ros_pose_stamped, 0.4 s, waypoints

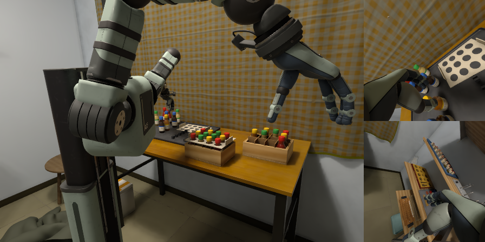R 470 -306 379, 0 0 -100, 100 0 0, 81, tips 13 -10 103, 18 89 104, 3 90 105, -11 90 102. L 79 756 162, 1 0 -100, -22 -98 0, 34, tips 13 -16 105, 20 -63 105, 5 -63 105, -8 -34 55. Base. Camera 310 -656 472, -11 96 -27, 99 10 -4
right_pose: {position: {x: 0.4699, y: -0.3059, z: 0.3793}, orientation: {x: -0.707, y: -0.707, z: 0.001, w: 0.001}}
right_gripper: {position: 0.0806}
right_thumb: {thumb_x: 0.0125, thumb_y: -0.0103, thumb_z: 0.1033}
right_index: {index_x: 0.0178, index_y: 0.0890, index_z: 0.1043}
right_middle: {middle_x: 0.0033, middle_y: 0.0896, middle_z: 0.1053}
right_ring: {ring_x: -0.0105, ring_y: 0.0899, ring_z: 0.1022}
left_pose: {position: {x: 0.0795, y: 0.7562, z: 0.1618}, orientation: {x: -0.994, y: 0.112, z: -0.003, w: 0.002}}
left_gripper: {position: 0.0339}
left_thumb: {thumb_x: 0.0128, thumb_y: -0.0164, thumb_z: 0.1047}
left_index: {index_x: 0.0201, index_y: -0.0630, index_z: 0.1048}
left_middle: {middle_x: 0.0054, middle_y: -0.0628, middle_z: 0.1054}
left_ring: {ring_x: -0.0084, ring_y: -0.0339, ring_z: 0.0553}
base: {forward: 0.0000, left: 0.0000, turn_left: 0.000}

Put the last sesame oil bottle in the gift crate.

right_pose: {position: {x: 0.4697, y: -0.3057, z: 0.3794}, orientation: {x: -0.707, y: -0.707, z: 0.000, w: 0.000}}
left_pose: {position: {x: 0.0406, y: 0.7864, z: 0.1422}, orientation: {x: -0.997, y: 0.072, z: -0.005, w: 0.004}}
left_gripper: {position: 0.0343}
left_thumb: {thumb_x: 0.0127, thumb_y: -0.0165, thumb_z: 0.1047}
left_middle: {middle_x: 0.0054, middle_y: -0.0632, middle_z: 0.1053}
left_ring: {ring_x: -0.0084, ring_y: -0.0339, ring_z: 0.0554}
base: {forward: -0.0001, left: 0.0000, turn_left: 0.000}
